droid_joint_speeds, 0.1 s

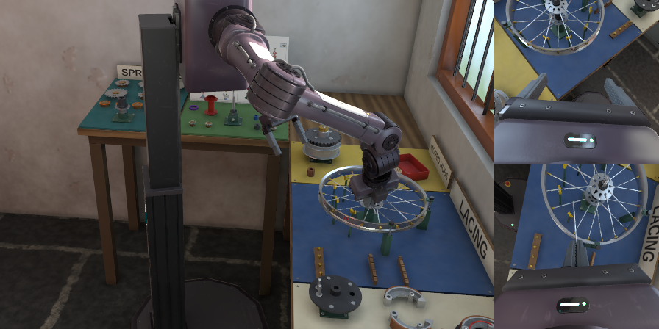R joints 73 92 -99 104 -48 17 8, 393 -390 180, 19 43 -88, 98 2 22, 1. L joints 23 45 -80 131 -15 -51 48, 283 -49 176, 34 -56 -76, -86 -52 0, 110. Torso joints 918. Base. Camera -196 -1453 952, 21 84 -50, 98 -22 4

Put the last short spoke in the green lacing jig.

[0.06, -0.53, 0.12, -0.40, -0.65, 0.22, -1.12, 1.00, 0.00, 0.00, 0.00, 0.00, 0.01, 0.00, 0.00, 0.00, 0.000, 0.000, 0.000, 0.00]
